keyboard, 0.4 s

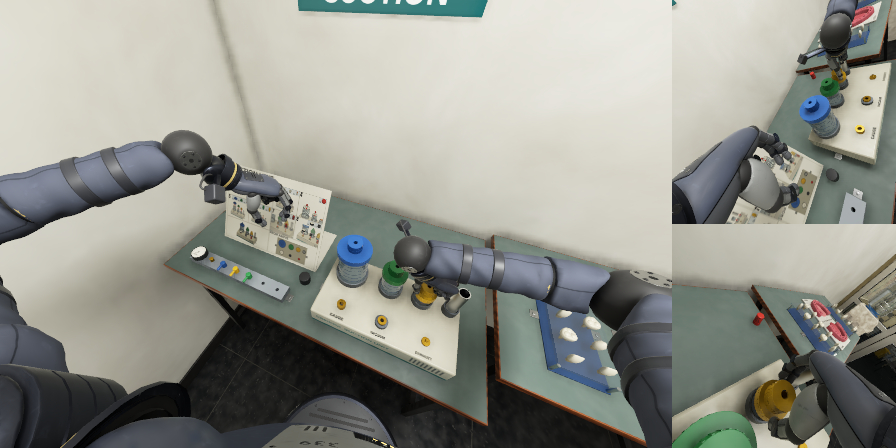R 255 566 291, -1 100 1, 100 0 9, 53, tips 12 12 124, 24 80 125, 7 81 125, -10 40 63, -22 40 56. L -154 391 387, 0 100 0, -88 0 -48, 34, tips 15 -22 125, 24 -71 125, 7 -71 126, -10 -41 65, -21 -39 60. Base. Camera 1472, 0 73 68, 100 0 0

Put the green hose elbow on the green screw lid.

R> r21 x2 thumb 1 1 1 ring 0 0 2 little 0 0 1 L> a25 f23 w2 e5 x4 thumb 0 -1 0 index -1 3 0 middle 0 2 0 little 0 -1 -1
